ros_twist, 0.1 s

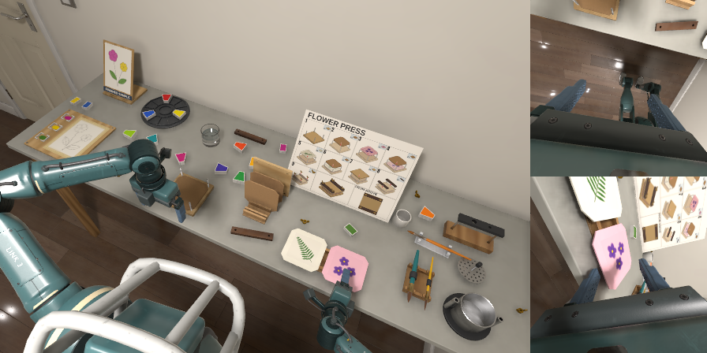R 503 -231 59, 88 2 -47, 47 1 88, 70. L 372 284 289, 0 0 -100, 0 -100 0, 110. Base. Camera 44 -142 1046, 57 24 -78, 43 -90 4

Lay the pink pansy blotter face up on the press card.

right_twist: {linear: {x: 0.047, y: -0.001, z: -0.026}, angular: {x: 0.00, y: 0.00, z: 0.00}}
right_gripper: {position: 0.070}
left_twist: {linear: {x: 0.000, y: 0.000, z: 0.000}, angular: {x: 0.00, y: 0.00, z: 0.00}}
left_gripper: {position: 0.110}
cmd_vel: {linear: {x: 0.000, y: 0.000}, angular: {z: 0.00}}
